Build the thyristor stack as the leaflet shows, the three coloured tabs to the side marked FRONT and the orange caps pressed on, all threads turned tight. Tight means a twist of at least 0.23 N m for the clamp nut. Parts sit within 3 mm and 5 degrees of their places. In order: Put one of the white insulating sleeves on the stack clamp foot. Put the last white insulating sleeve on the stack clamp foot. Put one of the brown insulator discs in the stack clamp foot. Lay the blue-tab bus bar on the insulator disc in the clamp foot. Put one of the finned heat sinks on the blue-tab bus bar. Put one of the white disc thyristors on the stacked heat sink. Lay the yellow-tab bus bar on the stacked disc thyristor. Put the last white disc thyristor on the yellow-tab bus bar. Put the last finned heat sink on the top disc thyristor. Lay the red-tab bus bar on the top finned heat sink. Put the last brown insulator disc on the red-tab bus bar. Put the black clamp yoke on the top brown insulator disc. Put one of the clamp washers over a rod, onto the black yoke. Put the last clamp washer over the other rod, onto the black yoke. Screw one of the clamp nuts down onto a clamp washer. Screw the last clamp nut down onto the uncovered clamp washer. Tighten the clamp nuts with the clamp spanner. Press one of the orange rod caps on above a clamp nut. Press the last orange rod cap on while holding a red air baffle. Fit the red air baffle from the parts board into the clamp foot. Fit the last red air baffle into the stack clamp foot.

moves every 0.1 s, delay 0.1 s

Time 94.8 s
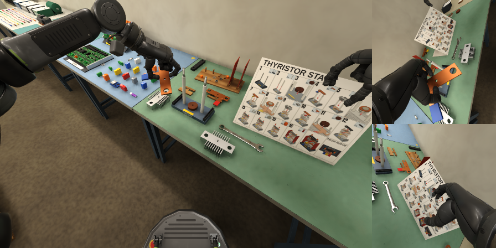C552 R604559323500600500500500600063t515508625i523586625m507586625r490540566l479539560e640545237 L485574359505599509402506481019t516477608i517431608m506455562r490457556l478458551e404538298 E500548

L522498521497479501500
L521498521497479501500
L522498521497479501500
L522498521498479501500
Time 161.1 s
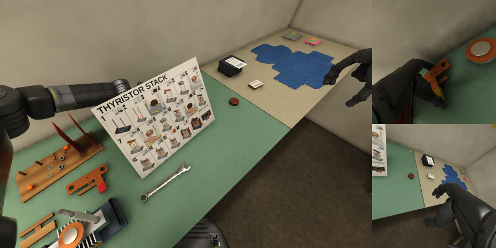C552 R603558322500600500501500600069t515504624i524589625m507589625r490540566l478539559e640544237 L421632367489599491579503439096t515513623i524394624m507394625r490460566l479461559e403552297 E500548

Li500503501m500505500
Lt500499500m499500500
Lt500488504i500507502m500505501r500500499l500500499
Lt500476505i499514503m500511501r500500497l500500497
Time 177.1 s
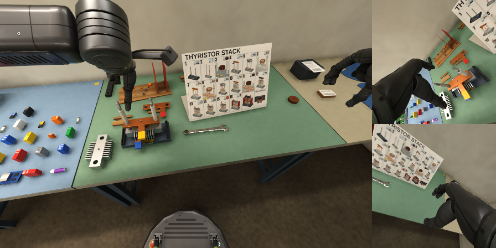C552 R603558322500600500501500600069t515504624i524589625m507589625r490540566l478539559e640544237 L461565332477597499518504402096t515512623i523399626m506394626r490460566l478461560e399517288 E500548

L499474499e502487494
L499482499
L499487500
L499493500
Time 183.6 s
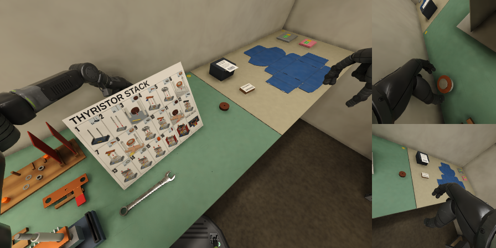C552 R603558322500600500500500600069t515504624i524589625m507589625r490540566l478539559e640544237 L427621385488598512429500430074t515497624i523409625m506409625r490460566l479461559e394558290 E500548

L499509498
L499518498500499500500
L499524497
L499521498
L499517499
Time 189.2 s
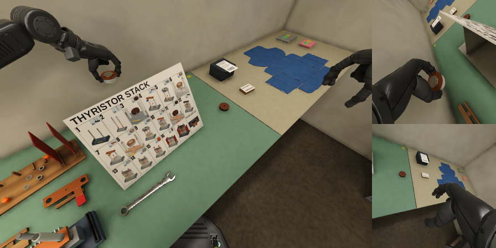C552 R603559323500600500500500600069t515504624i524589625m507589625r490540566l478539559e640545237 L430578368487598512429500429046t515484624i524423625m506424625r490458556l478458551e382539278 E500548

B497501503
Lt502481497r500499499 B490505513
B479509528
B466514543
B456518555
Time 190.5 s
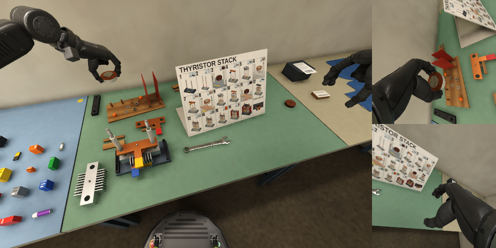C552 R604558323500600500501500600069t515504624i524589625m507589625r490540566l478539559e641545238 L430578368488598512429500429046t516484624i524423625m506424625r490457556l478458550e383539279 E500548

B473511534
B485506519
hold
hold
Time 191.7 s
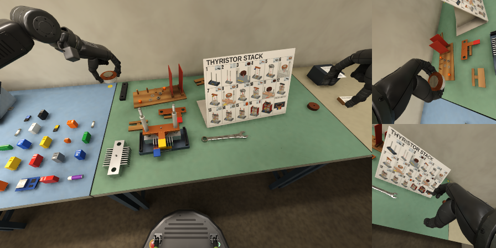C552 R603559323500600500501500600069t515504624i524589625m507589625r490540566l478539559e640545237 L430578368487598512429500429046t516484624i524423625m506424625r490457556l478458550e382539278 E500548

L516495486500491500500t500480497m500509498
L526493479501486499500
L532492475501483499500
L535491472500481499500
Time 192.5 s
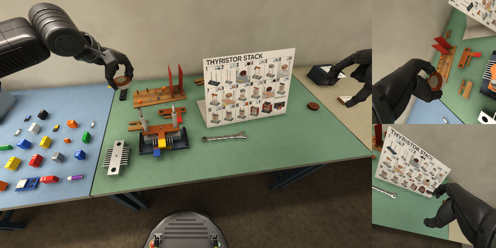C552 R603559323500600500501500600069t515504624i524589625m507589625r490540566l478539559e640545237 L450574352485599508461501408046t515484624i524423625m507424625r490457556l478458550e385532280 E500548

L535492472500479499500e523481519
L535491472500479498500e527482521
L535492472500480498500e532480522
L535492472500480499500
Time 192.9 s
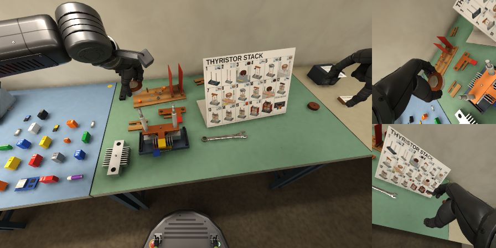C552 R603559322500600500501500600069t515504624i524589625m507589625r490540566l478539559e640545237 L462572343485599504484502401046t515484624i524423625m507424625r490457556l478458550e391527285 E500548

L534494472499481499500
L529498477500484499500
L521503482500487499500
L511507489
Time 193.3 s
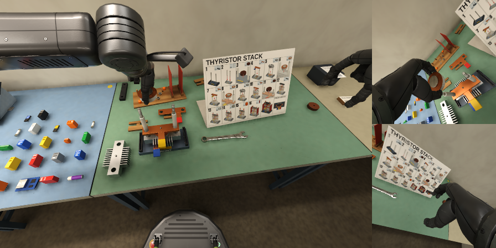C552 R603559323500600500501500600069t515504624i524589625m507589625r490540566l478539559e639545237 L476570332485599501510502401046t515484624i524423625m507424625r490457556l478458550e407520295 E500548

L505509494499496500500
hold
hold
hold
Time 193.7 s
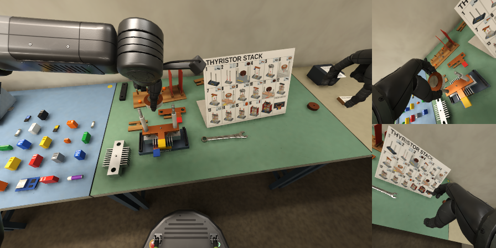C552 R603559323500600500501500600069t515504624i524589625m507589625r490540566l478539559e639545237 L478573330485599499515502401046t515484624i524423625m507424625r490457556l478458550e410520296 E500548

hold
L499499499
hold
hold
Lt502480496i498512498
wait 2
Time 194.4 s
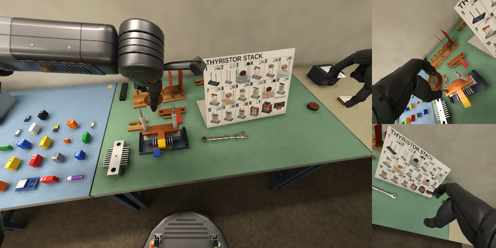C552 R603559323500600500501500600069t515504624i524589625m507589625r490540566l478539559e639545237 L478573330485599499515502401046t515484624i524423625m507424625r490457556l478458550e410521296 E500548

hold
L499508500501500500500
L500518501
L500532500
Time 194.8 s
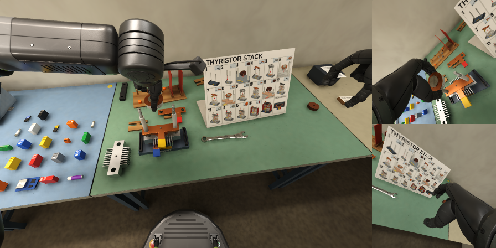C552 R603559323500600500501500600069t515504624i524589625m507589625r490540566l478539559e639545237 L478575330485599500515502401046t516484624i523423625m507424625r490457556l478458550e410522297 E500548

L500538500e504518508
L499543499e503520508
L499541499e504520507
L499536499e505520507
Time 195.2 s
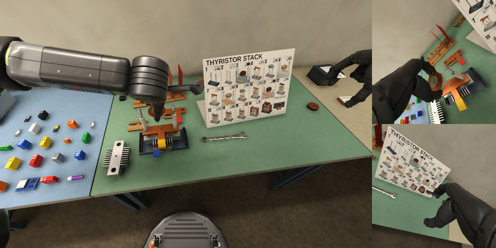C552 R603559323500600500501500600069t515504624i524589625m507589625r490540566l478539559e639545237 L478590330485599500515502401046t516484624i523423625m507424625r490457556l478458550e411530300 E500548

L500527499e504514505
L499518499
L499510499
L499506499
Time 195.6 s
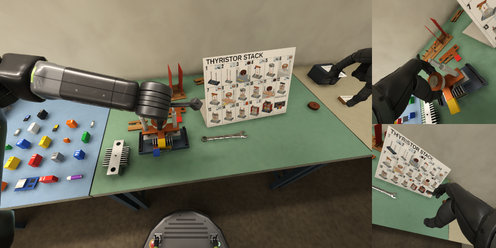C552 R603558322500600500500500600069t515504624i524589625m507589625r490540566l478539559e639544237 L478600330485599500515502401046t516484624i523423625m507424625r490457556l478458550e412533301 E500548

hold
hold
hold
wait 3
L499502499
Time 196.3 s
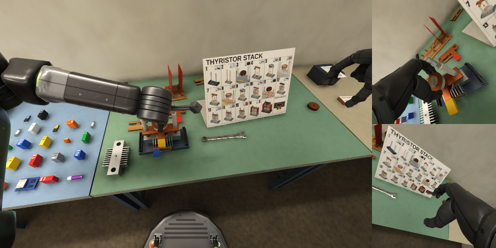C552 R603559323500600500501500600069t515504624i524589625m507589625r490540566l478539559e639545237 L478602330485599500515502401046t516484624i523423625m507424625r490457556l478458550e412535302 E500548

L499507499
L499509499
L499508499
hold
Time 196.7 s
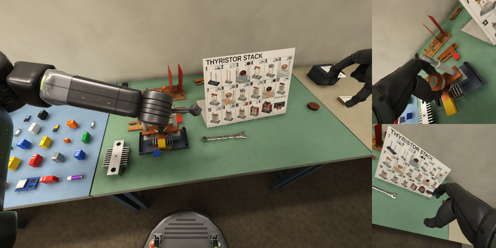C552 R603559323500600500501500600069t515504624i524589625m507589625r490540566l478539559e639545237 L478605330485599500515502401046t516484624i523423625m507424625r490457556l478458550e412537302 E500548

L499501499
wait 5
Lt500490499i500506499m500505499
Lt500501500i500501500m500501500
Li500499500m500499500
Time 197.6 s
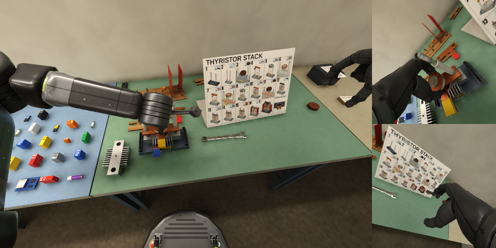C552 R603559323500600500501500600069t515504624i524589625m507589625r490540566l478539559e639545237 L478605330485599500515503401046t516484624i524423625m507424625r490457556l478458550e412537302 E500548

Lt500501500i500498500m500498500
Lt500501500i500498500m500497500
Lt500502500i500497500m500497500
Lt500508500i500492500m500491500r500501504l500501503
L499500500t500509500i500491500m500490500
Lr500502507l501502506
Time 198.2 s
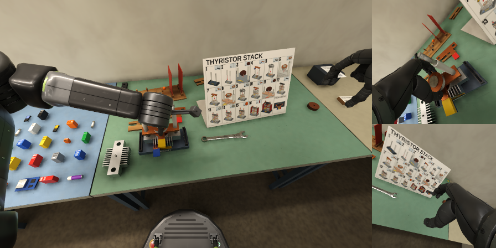C552 R603559323500600500501500600069t515504624i524589625m507589625r490540566l478539559e639545237 L478605330485599500515502401056t516489624i524418625m507419625r490457556l478459551e412537302 E500548

Lt499503500l501501503
Lr500500504
Li500499500r500500502l500500502
L500494499r500500502
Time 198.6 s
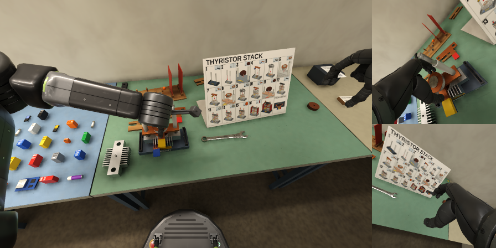C552 R603559323500600500500500600069t515504624i524589625m507589625r490540566l478539559e639545237 L478606330485599500515502401070t515496624i524412625m507411625r490459563l479460556e412537302 E500548

L502485500r500500502
L504472500r500500502l500500502
Re500500499 L504460500r500501501e502476496
L503451500e500472493
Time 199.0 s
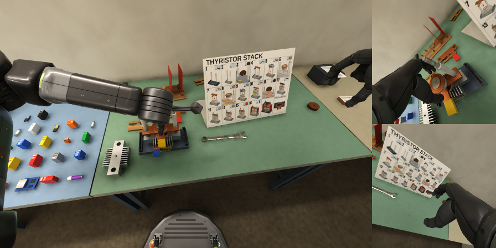C552 R603559323500600500500500600069t515504624i524589625m507589625r490540566l478539559e639545237 L480599330485599500515502401070t515496624i524411625m507411625r490459566l478460558e413533302 E500548

L501446500e500471492
L500450499e498473491
L499458499
L498471499
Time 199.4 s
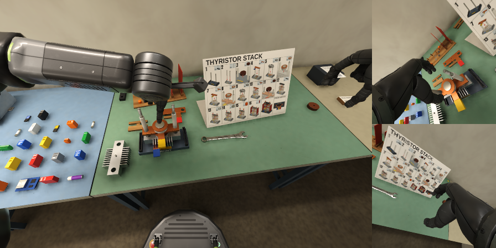C552 R603559323500600500501500600069t515504624i524589625m507589625r490540566l478539559e639545237 L480580331485599500515503401070t515496624i524411625m507411625r490460566l478460559e412523299 E500548

L499480500
L499488500
hold
hold
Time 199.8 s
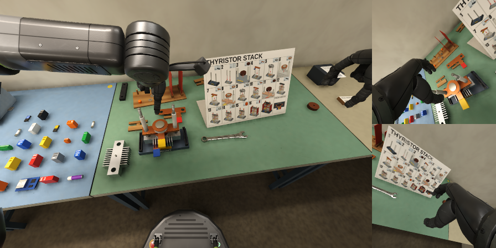C552 R603559323500600500501500600069t515504624i524589625m507589625r490540566l478539559e639545237 L480573331485599500515502401070t515496624i524411625m507411625r490460566l478460559e412520297 E500548

hold
L490498495500507500500t500503500i500497500m500497500
L481497491500514500500t500508500i500492500m500492500
L473496487500519500500t500513500i500490501m500487500
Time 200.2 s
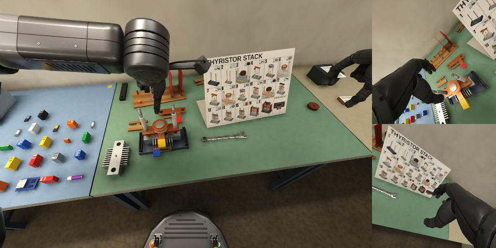C552 R603559323500600500501500600069t515504624i524589625m507589625r490540566l478539559e639545237 L480573330485599500513502401071t515496624i524410625m507410625r490460566l478460559e411520297 E500548

L470496486500520500500t500514499i500487500m500486500
L470496486500521500500
L471495486499521500500i500495499
L471496486499521500500
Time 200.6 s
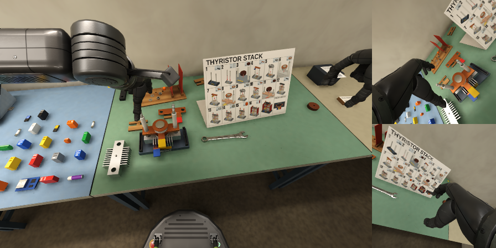C552 R603559323500600500500500600069t515504624i524589625m507589625r490540566l478539559e640545237 L468572325486599505484502401096t515511623i524396625m507394626r490460566l478460559e390525284 E500548

L470496486499521500500
L470496486500521500500
L470496486500522500500
L470497487499522500500
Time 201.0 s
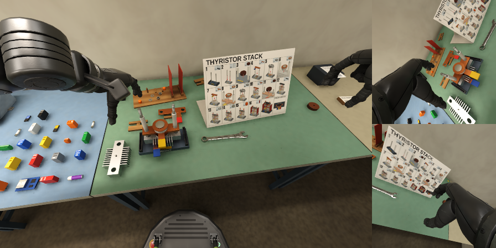C552 R603559323500600500500500600069t515504624i524589625m507589625r490540566l478539559e640545237 L459570321487599507461501408096t515512623i524394624m507394626r490460566l478460559e379530272 E500548

L471499487499522500500
L472501488499521500500
L473504488500521500500
L474508489500521500500
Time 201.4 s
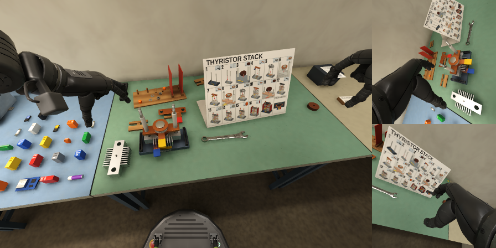C552 R603559323500600500500500600069t515504624i524589625m507589625r490540566l478539559e640545237 L448570316489599510436501423096t515512623i524394624m507394626r490460566l478460559e370538256 E500548

L475512489500522500500
L477518490499522500500
L480526491499522500500
L484537494499521500500
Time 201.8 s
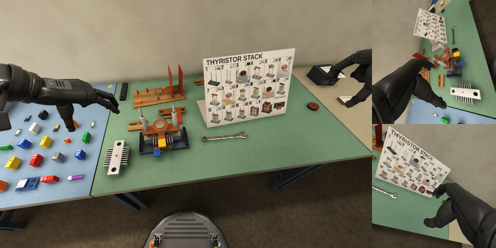C552 R603559323500600500501500600069t515504624i524589625m507589625r490540566l478539559e640545238 L439574312493599512417501444096t515512623i524394624m507394626r490460566l478460559e366544243 E500548

L488546496500519501500
L493553498500518501500
L497557499500516500500
L499558500500515500500
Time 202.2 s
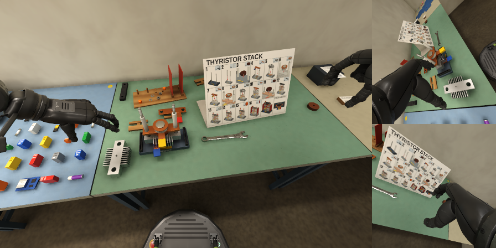C552 R603559323500600500501500600069t515504624i524589625m507589625r490540566l478539559e640545238 L434593310496599513405500469096t515512623i524394624m507394626r490460566l478460559e365548238 E500548

L500556501500513500500
L500545501500511500500
L500535500500509500500e501501513
L500523500500506500500
